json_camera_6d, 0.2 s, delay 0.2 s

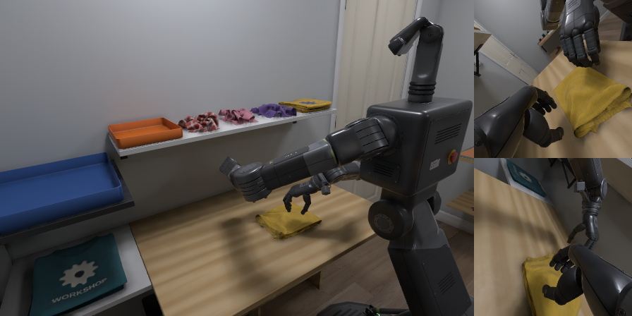R 242 213 1082, -6 89 44, -95 -18 25, 39, tips 15 20 124, 21 74 125, 4 74 125, -13 75 122, -27 77 109. L 102 179 1194, 16 87 46, -89 33 -32, 40, tips 15 -19 124, 21 -74 126, 4 -74 125, -13 -75 122, -27 -77 109. Base. Camera 1493, -5 -94 -35
{"right": {"position": [0.242, 0.213, 1.082], "rotation": [-0.307, 0.407, -0.860, -0.950, -0.183, 0.252], "gripper": 0.039, "thumb": [0.015, 0.020, 0.124], "index": [0.021, 0.074, 0.125], "middle": [0.004, 0.074, 0.125], "ring": [-0.013, 0.075, 0.122], "little": [-0.027, 0.077, 0.109]}, "left": {"position": [0.102, 0.179, 1.194], "rotation": [0.428, 0.356, -0.831, -0.889, 0.331, -0.316], "gripper": 0.040, "thumb": [0.015, -0.019, 0.124], "index": [0.021, -0.074, 0.126], "middle": [0.004, -0.074, 0.125], "ring": [-0.013, -0.075, 0.122], "little": [-0.027, -0.077, 0.109]}, "base": [0.000, 0.000, 0.000]}

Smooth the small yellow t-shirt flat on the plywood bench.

{"right": {"position": [0.265, 0.209, 1.096], "rotation": [-0.553, 0.353, -0.755, -0.833, -0.242, 0.498], "gripper": 0.040, "thumb": [0.015, 0.020, 0.124], "index": [0.021, 0.074, 0.125], "middle": [0.004, 0.074, 0.125], "ring": [-0.013, 0.075, 0.122], "little": [-0.027, 0.077, 0.109]}, "left": {"position": [0.130, 0.176, 1.207], "rotation": [0.373, 0.353, -0.858, -0.916, 0.289, -0.280], "gripper": 0.040, "thumb": [0.015, -0.019, 0.124], "index": [0.021, -0.074, 0.125], "middle": [0.004, -0.075, 0.125], "ring": [-0.013, -0.075, 0.122], "little": [-0.027, -0.077, 0.109]}, "base": [0.000, 0.000, 0.000]}
